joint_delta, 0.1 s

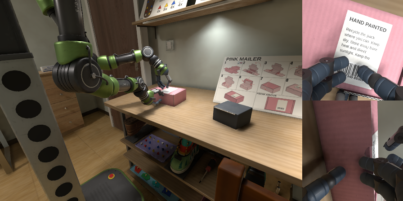R joints -26 -16 92 -15 -46 28, 506 -87 836, 95 10 -29, 29 2 96, 17, tips 0 -18 145, 12 17 146, -12 17 146. L joints -29 14 83 24 -58 124, 570 -73 894, 26 2 -97, 27 -96 5, 13, tips 0 15 145, 12 -14 146, -12 -16 147. Torso joints 714. Base. Camera -88 -705 1147, 60 72 -36, 74 -66 -9

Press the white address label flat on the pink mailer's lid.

R500500500500500500501t500500500i500500500m500500500 L501501522493484512499t500501500i500500500m500501500 B500500500
